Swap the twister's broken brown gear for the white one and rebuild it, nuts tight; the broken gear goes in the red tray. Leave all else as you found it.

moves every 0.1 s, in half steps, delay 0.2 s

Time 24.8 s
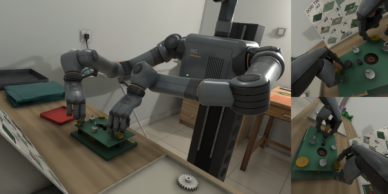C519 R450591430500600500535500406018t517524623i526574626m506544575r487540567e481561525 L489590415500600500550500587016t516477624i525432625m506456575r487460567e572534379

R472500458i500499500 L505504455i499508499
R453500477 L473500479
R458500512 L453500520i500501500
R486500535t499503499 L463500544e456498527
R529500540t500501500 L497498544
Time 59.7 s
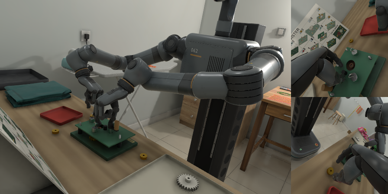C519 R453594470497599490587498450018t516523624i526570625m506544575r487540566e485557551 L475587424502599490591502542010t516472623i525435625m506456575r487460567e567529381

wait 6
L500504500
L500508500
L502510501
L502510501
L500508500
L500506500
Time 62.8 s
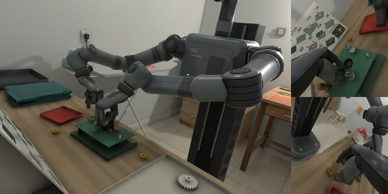C519 R453594470497599490587498450018t516523624i526570625m506544575r487540566e485557551 L475591424502599490591502542000t516465623i524442624m506456569r487460561e567531381

Lm500500497r500499497
hold
Lm500500497
Lm500499498r500499499
hold
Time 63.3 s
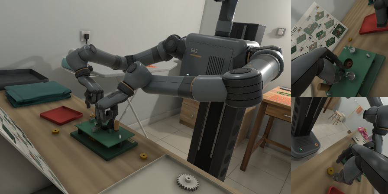C519 R453594470497599490587498450018t516523624i526570625m506544575r487540566e485556551 L475590424502599490591502542000t516465623i524442624m506456565r487459557e567531381

L501496498
L501494498
L501492498
L502488501
L502486501
L500484500
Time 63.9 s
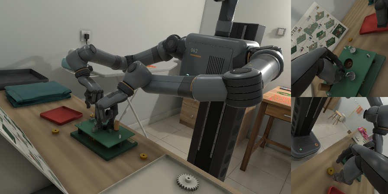C519 R453594470497599490587498450018t516523624i526570625m506544575r487540566e485557551 L475590424503599490591502542000t516465623i524442624m506455564r486458557e567531381

L501486498
L503492499
hold
hold
L502494501
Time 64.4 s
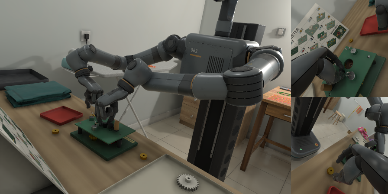C519 R453594470497599490587498450018t516523624i526570625m506544575r487540566e485556551 L475588424502599490591502542000t516464623i525442624m506455564r486458557e567530381

L500492500
L500488500
L502486501
L502486501
L501486498t504484494r500499500
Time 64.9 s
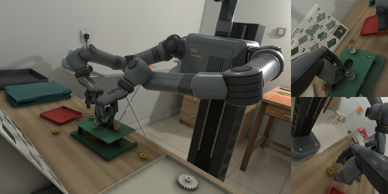C519 R453594470497599490587498450018t516523624i526570625m506544575r487540566e485556551 L475586424503599490591502542000t516464623i524442624m506455564r486458557e567529381

L501486498
L502490501
hold
hold
hold
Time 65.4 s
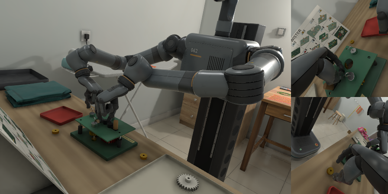C519 R453594470497599490587498450018t516523624i526570625m506544575r487540566e485557551 L475584424502599490591502542000t516464623i524442624m506455564r486457557e567529381

hold
hold
R502488501 L502486501
R504472500 L502474501
R513448498500504500500 L500466500
R525428495503508499500 L502464501e499478497
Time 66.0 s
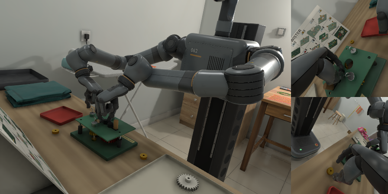C519 R453592470497599490587498450018t516523624i526570625m506544575r487540566e485556552 L475583424502599490591502542000t516464623i524442624m506455564r486457557e567528381

R533414493503508499500 L502464501e499478497
R534408491501510498500 L502460501e498482499
R534406491501510498500 L501440498e502472496
R536406487503510499500 L498420492e502464496
R538412475503514499500 L492420464e510462490
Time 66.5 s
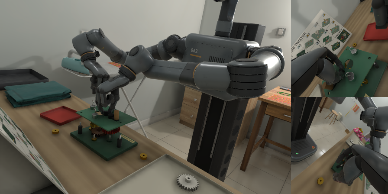C519 R459573468497600491583498445018t516523624i526570625m506544575r487540566e483551553 L475575424502599490591502542000t516464622i524442624m506455564r486457557e567524380

R540424458504518497500e486488488 L486430436t506484495i499517493e522466484
R539450435504520497500e475486457 L483440416e526474485
R536476415505522496500 L481446408e524476485
R528504408505524496500 L479452407e523480487
R519530413502522496500 L480450410e515478492
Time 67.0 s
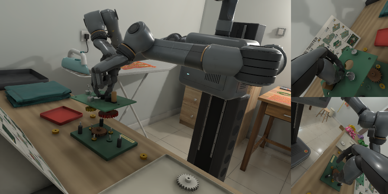C519 R471551456497600495573499431018t516523624i526570625m506544575r487540566e476544544 L471554409503599490591502542000t517465623i524442624m506455564r486457557e572514376

R505558430501520498500 L482448411
R491578448501516498500 L481448413
R482592461501514498500 L481452413
R477596467500512500500 L481454420
R478594473500510500500 L487462434
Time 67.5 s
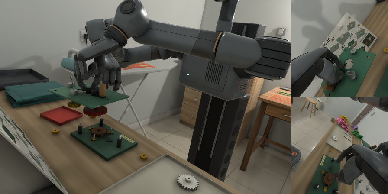C519 R473564436499600499559500419018t516523624i526570625m506544575r487540566e476549534 L466542384503599490591502542000t517465623i524442624m506455564r486457557e574509376

R479588475500510500500 L491472452
R483572480500508500500 L496482478
R489552487499506502500
R494528494 L501496503
hold
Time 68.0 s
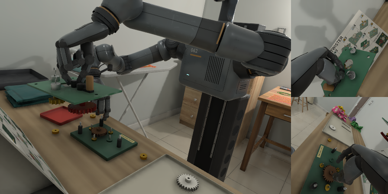C519 R467587429500600500551500414018t516523624i526570625m506544575r487540566e479556530 L462535370503599490591502542000t517465623i524442624m506455564r486457557e573507377

L502496501
R501500503 L502496501502500501500
Lt503483494
hold
hold
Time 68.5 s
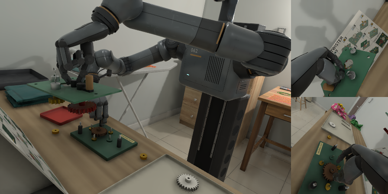C519 R467589429500600500550500414018t516523624i526570625m506544575r487540566e479557531 L462535370502599490591502542000t517465623i524442624m506455564r486457557e573507377

R502498501
L503496504
R502498501
hold
hold
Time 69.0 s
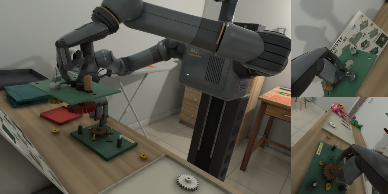C519 R467589429500600500550500414018t516523624i526570625m506544575r487540566e479557531 L462535371502600490591502542000t516464623i524442624m506455564r486457557e573507377

hold
hold
hold
hold
hold
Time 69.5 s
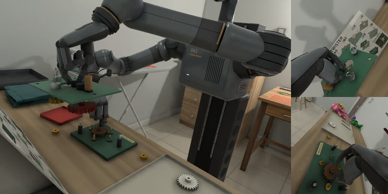C519 R467589429500600500550500414018t516523624i526570625m506544575r487540566e479557531 L462535370502599490591502542000t516464623i524442624m506455564r486457557e573507377

R502516501t500501500i500499500
R504532502t501505499i500495499m500500499r500500499
R504532502t500502500i500498500m500499500r500500501
R502524501t501503499i500497499m500500499r500500501
Rt500499500i500501500m500500501
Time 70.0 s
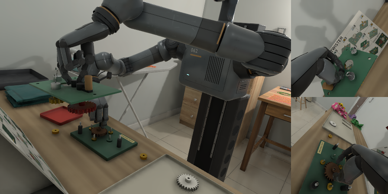C519 R467593429500600500550500414016t517524623i525568625m506544575r487540566e480558531 L463535370502599490591502542000t516464623i524442624m506455564r486457557e573507377

R502502501 Lt506484494
hold
Rt500500501
hold
hold
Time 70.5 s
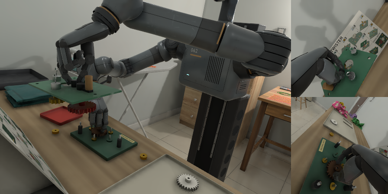C519 R467596429499600500550500414014t517525623i525567625m506544575r487540567e481559531 L462535371502599490591502542000t517465623i524442624m506455564r486457557e573507377

hold
hold
hold
R500500500t500501500
Rt500506500i500496501
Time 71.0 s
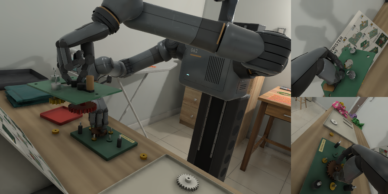C519 R467596429499600500550500414014t517525624i525568625m506544575r487540567e481559531 L462535371502599490591502542000t518465623i525442624m506455564r486457557e573507377

hold
R503502499t500506500i500495500
Rt500505500i499493500
Rt500501500i499493500 Lt503484494
Ri500495499 L500496500
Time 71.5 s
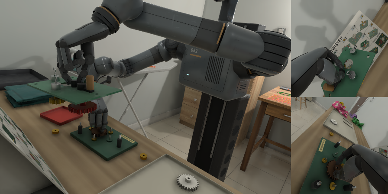C519 R467596429499600500550500414006t517531624i525563625m506544575r487540567e481559531 L463535371502599490591502542000t518465623i525442624m506455564r486457557e573507377

Rt501506498i500495498m500500499r500500499
R499502502t501511497i499493497m500500497r500500497
Rt501515496i499490496
Rt501513496m500500497r500500497
Rt502512497i499489496m500500497r500500497
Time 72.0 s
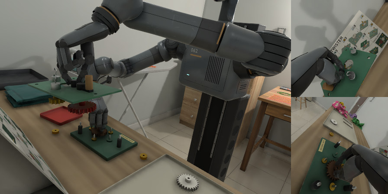C519 R467596429500600500550500414004t517531624i525560625m506544574r487540566e481559531 L462535370502599490591502542000t517464623i524442624m506455564r486457557e573507377

Rm500500497r500500497
R500490500m500500497r500500497
R500478500
R502470501t504511497m500500497r500500497
R502466501
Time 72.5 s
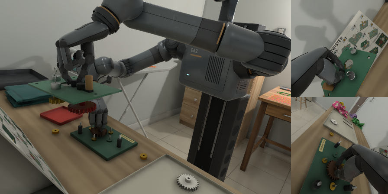C519 R467595429500600500550500414002t515533624i525560625m506544569r487540561e480559531 L462535370502599490591502542000t517464623i524442624m506455564r486457557e573507377

R502468501m500500497r500501498
R496468503
R477456517501504498500m500501498r500501499
R455446533501508498500
R437458546498512499500m500501498r500501499
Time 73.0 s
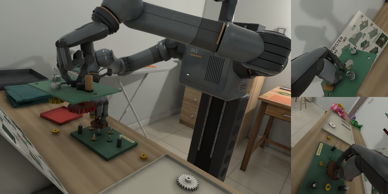C519 R467587429499600500550500414002t515533624i525560625m506544565r487541558e479556531 L462535370502599490591502542000t517464623i524442624m506455564r486457557e573507377

R426478554498516499500
R419492559500518500500
R415498562500518500500
R414498561500518500500
R414500561502518501500
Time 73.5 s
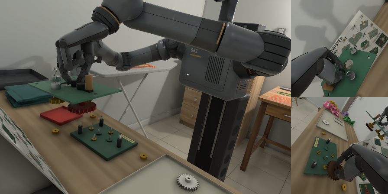C519 R449579441500600499539499408003t515533624i525560625m506545563r487542557e477551538 L462535371502599490591502542000t517464623i524442624m506455564r486457557e573507377

R416508560502518501500
R421520555500518500500
R435542545500516500500
R453558534501510503500
R475562518501504503500t505511497
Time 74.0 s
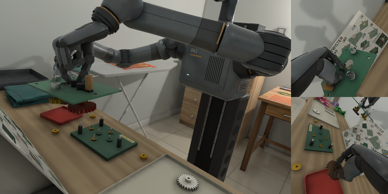C519 R425581458501600500522499403003t515533624i525560625m506545563r486542557e477548543 L462535370502599490591502542000t517464623i524442624m506455564r486457557e573507377

R492550507
R499528502
hold
hold
hold
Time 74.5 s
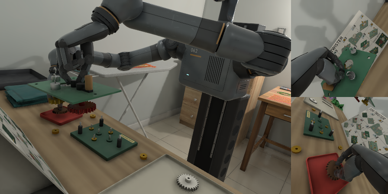C519 R418595463500600500518500402003t517533624i525560625m506545563r486542557e479552542 L462535370502599490591502542000t517464623i524442624m506455564r486457557e573507377

R502500501
R502504501
R502508501
R502510501
R503508499
R503508499
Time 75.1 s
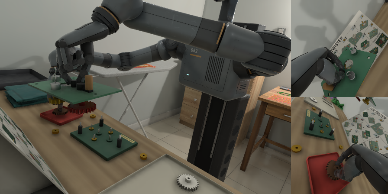C519 R418596463500600500518500402003t517532624i525560625m506545563r486542557e479552542 L462535370502599490591502542000t517464623i524442624m506455564r486457557e573507377

R500508500
R499508502
R502508501e498496504
R502510501
R502508501
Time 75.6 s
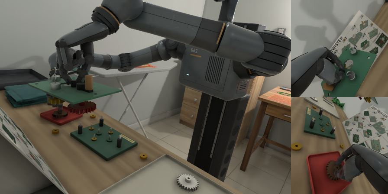C519 R418598463500600500518500402003t517532624i525560625m506545563r486542557e479553541 L462535370502599490591502542000t517464623i524442624m506455564r486457557e573507377

R502508501
R502498501
hold
hold
hold
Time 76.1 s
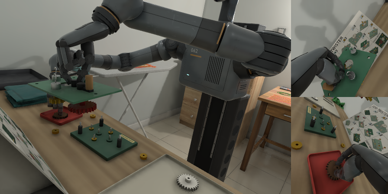C519 R419600463500600500518500402003t517533624i525560625m506545563r486542557e479553542 L463535370502599490591502542000t517464623i524442624m506455564r486457557e573507377

hold
hold
Rt503511497
Rt501505499i499495499
R500496500t500499500i500501500
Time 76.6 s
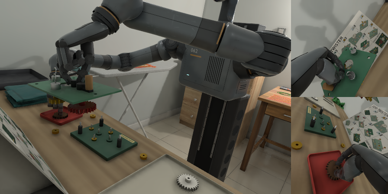C519 R419600463500600500518500402003t517533624i525560625m506545563r486542557e479553542 L462535370502599490591502542000t517464623i524442624m506455564r486457557e573507377

hold
R502494501t500498500i500501500
R502482501t500498500i500502500
R503464499t500497500i500503500
R515442492t501492500i501508500m500499505r500499504
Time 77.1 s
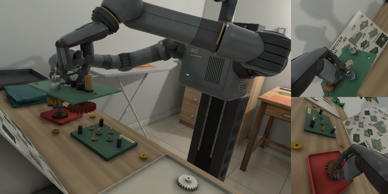C519 R419599463500600500518500402007t516530624i525562625m506545563r486542557e479552542 L462535370502599490591502542000t517464623i524442624m506455564r486457557e573507377

R530424482500498500500m500500506r500498506
R545424470m500500506r500498507
R561434458500496500500m500500506r500499505
R575460447500494500500m500499505r500500504
R583484442501492498500m500499504
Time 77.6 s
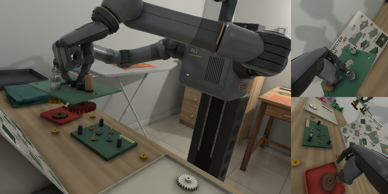C519 R428580456500600500520500402018t517522624i526570625m506545570r487540564e478548544 L462535370502599490591502542000t517464623i524442624m506455564r486457557e573507377

R588498440501492498500
R588500440498492499500
R589500439498492499500m500500501
R586498439500492500500
R586498439500494500500
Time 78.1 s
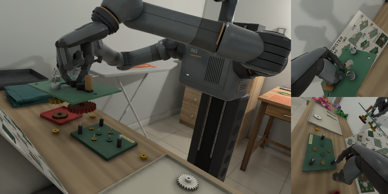C519 R449579441500600500526500403018t517522624i526570625m506544574r487540566e478551541 L462535370502599490591502542000t517464623i524442624m506455564r486457557e573507377

R586498439498494499500
R587498438498492499500
R586500439500494500500
R586504439500494500500
R588506440499492502500
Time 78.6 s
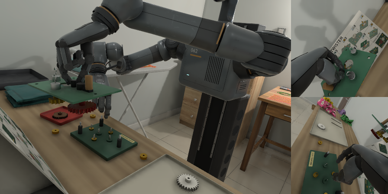C519 R473579423500600500532500405018t517522624i526570625m506544575r487540566e478555530 L462535370502599490591502542000t517464623i524442624m506455564r486457557e573507377

R587508442499492502500
R585510441498494499500
R586512439498494499500
R586512439500494500500
R586512439500494500500
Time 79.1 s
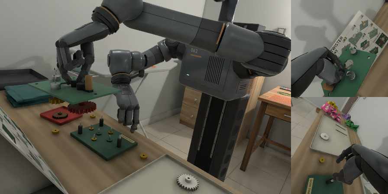C519 R497581406500600500538500408018t517522624i526570625m506544575r487540566e480558514 L462535370502599490591502542000t517464623i524442624m506455564r486457557e573507377

R586512439497492501500
R585514441497492501500
R585514441498494499500
R585512441498494499500
R585512441500494500500
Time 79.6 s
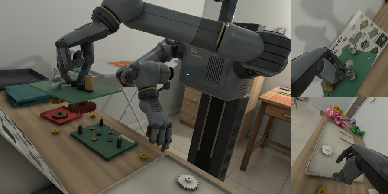C519 R521585389500600500545500410018t517522624i526570625m506544575r487540566e487560495 L462535370502599490591502542000t517464623i524442624m506455564r486457557e573507377

R579512445499494502500e531476437
R569514451497494501500e521466448
R544524469498496499500
R520534488
R505524498
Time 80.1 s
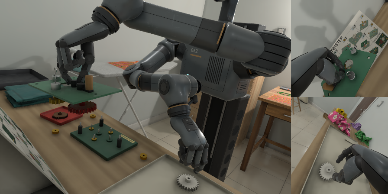C519 R542589373500600500550500413018t517522624i526570625m506544575r487540566e496555477 L463535370502599490591502542000t517464623i524442624m506455564r486457557e573507377

hold
hold
R500500500
hold
hold
R500510513
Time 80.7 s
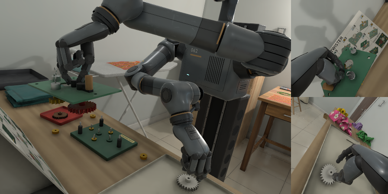C519 R543594372500600500550500413018t517522624i526570625m506544575r487540566e498556475 L462535370502599490591502542000t517464623i524442624m506455564r486457557e573507377

R499520522
R499514515
hold
R502500501
hold
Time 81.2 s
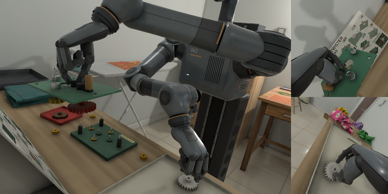C519 R543596375500600500550500413018t517522624i526570625m506544575r487540566e498558478 L462535371502599490591502542000t517464623i524442624m506455564r486457557e573507377

hold
Rt500502500i500498500
R501502503
R501506503
R500510500 Lt505484494i498518492
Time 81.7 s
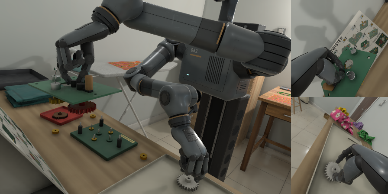C519 R543597375500600500550500413017t517523624i526569625m506544575r487540566e498558478 L462535370502599490591502542000t517464623i524442624m506455564r486457557e573507377

R500510500
R502508501
R502508501
R502508501
R500510500
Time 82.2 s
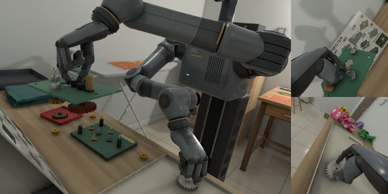C519 R543599375500600500550500413015t517524624i525568625m506544575r487540566e498559478 L462535370502599490591502542000t517465623i524442624m506455564r486457557e573507377

R500510500
R501498503
Rt500501500
R500500500
hold
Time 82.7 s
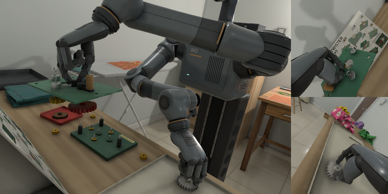C519 R543600375500600500550500413015t517524624i525568625m506544575r487540566e498559478 L462535371502599490591502542000t517465623i524442624m506455564r486457557e573507377

hold
hold
hold
R500498500t500505500i500494500
Rt500506500
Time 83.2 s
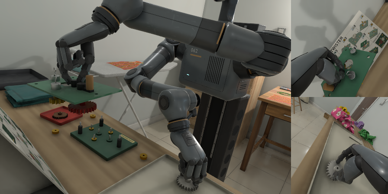C519 R543600375500600500550500413014t517525624i525568625m506544575r487540566e498559479 L462535370502599490591502542000t517465623i524442624m506455564r486457557e573507377

Ri499493500
R501500503t499505500i499493500
Rt499505500i499493500
Rt500502499i500496498
Rt501506498i499493497m500500499r500500499
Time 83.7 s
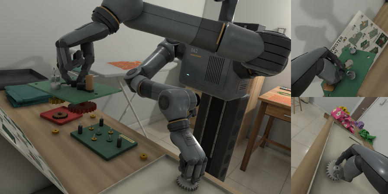C519 R543600375500600500550500413005t517530624i525561626m506544575r487540566e498559479 L462535370502599490591502542000t517465623i524442624m506455564r486457557e573507377

Rt502511497i499490496m500500497r500500497
Rt502512496i499490496
Ri499489496m500500497r500500497
Rt503511497m500500497r500500497
Rt503508499i499492498m500500497r500500497
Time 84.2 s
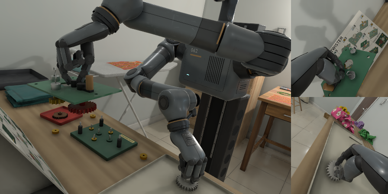C519 R543600375500600500550500413003t516532623i525559625m506544572r487540563e498559479 L462535370502599490591502542000t517465623i524442624m506455564r486457557e573507377

Rt503505499i500495498m500500497r500500497
R502496501m500500497r500501498
R502484501
R496470503
R474462520500496500500
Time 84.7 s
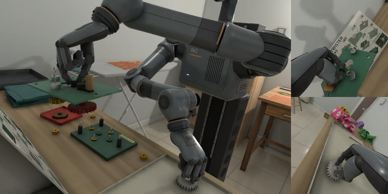C519 R543599375500600500550500413004t517531624i525559625m506544567r487541559e498559479 L462535370502599490591502542000t517465623i524442624m506455564r486457557e573507377

R449456536500492500500
R434454547500492500500t501506499
R429452553500490500500t501507498i499493498
R426452554500488500500t501509498i499492498m500501499r500501499
R426456554502488501500i499491497m500501498r500501498
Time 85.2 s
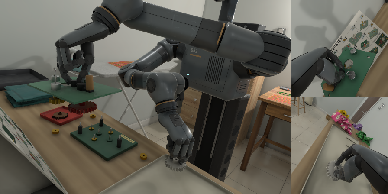C519 R531588383500600499554500416004t517531624i525559625m506544567r487541559e491556485 L462535370502600490591502542000t517465623i524442624m506455564r486457557e573507377

R423464556503490499500t502510498i499489497
R420474557503490499500t503511497i499488496m500500498
R417484558500488500500i499489496r500501499
R417492558500488500500
R419500559502490501500
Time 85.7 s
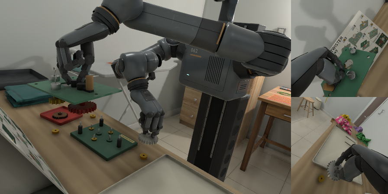C519 R510579398500600500563500422003t516532624i525558625m506545564r487542557e480552499 L462535370502600490591502542000t517465623i524442624m506455564r486457557e573507377

R417504558502490501500
R417508558501488498500t503509497i499491497
R419510559501488498500t503511497i499490496
R419512559502488501500t502507498i499493498
R421516555502490501500i499494498
